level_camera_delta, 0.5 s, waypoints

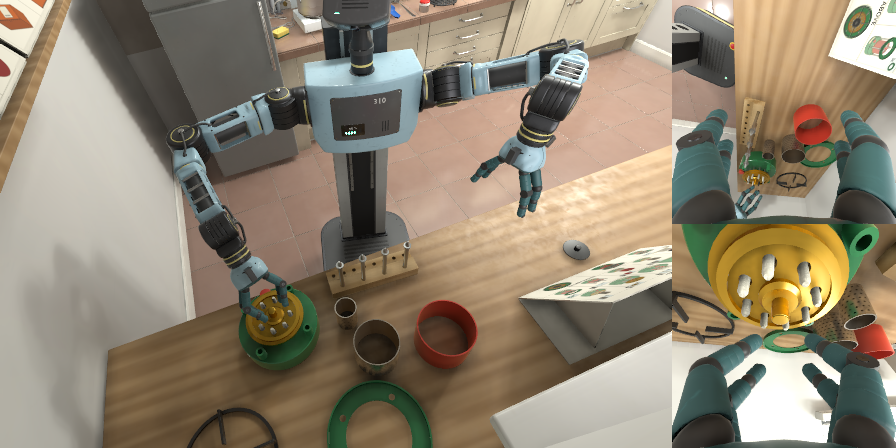R -221 757 363, 42 76 -49, 78 -2 63, 42, tips 19 -30 131, 19 29 131, -19 29 131, -19 -28 131. L 326 600 549, -17 98 -11, 53 0 -85, 112, tips 19 66 131, 19 -66 131, -19 -66 131, -19 66 131. Base. Camera 1650, -7 78 62, 100 9 0

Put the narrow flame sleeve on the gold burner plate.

R575492509522493521528t500487500i500515500m500514500r500485500 L500500500500500500500 B500500500
